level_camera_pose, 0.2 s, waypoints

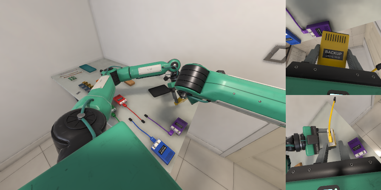R 220 298 346, 41 72 56, 41 40 -82, 28. L 241 409 427, 33 83 -46, 90 -13 41, 70. Camera 576, 0 66 75, 100 0 0
R555575336541572556541540418028 L560602357533583454590487541070

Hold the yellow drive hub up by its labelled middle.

L560602356532583455591487540060
